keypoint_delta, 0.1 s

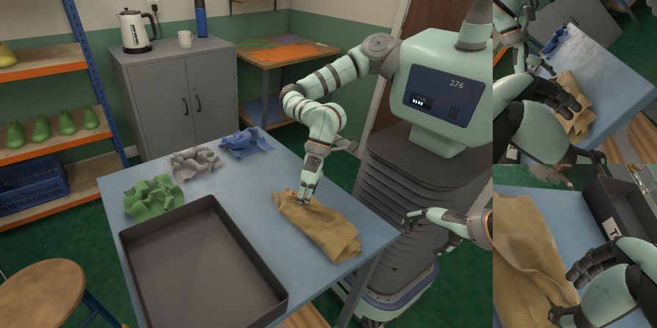R 162 509 529, 5 100 8, -54 9 -84, 32, tips 13 18 104, 17 62 105, 4 62 105. L 358 464 353, -8 99 12, 55 14 -82, 48, tips 13 -9 104, 18 -69 106, 4 -70 105. Base. Camera 576, -1 60 80, 100 1 0

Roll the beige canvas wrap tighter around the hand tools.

R492509497506497500507500514t500504499i500497500m500497500 L500500500503501496498499503t500500500i500500500m500500500
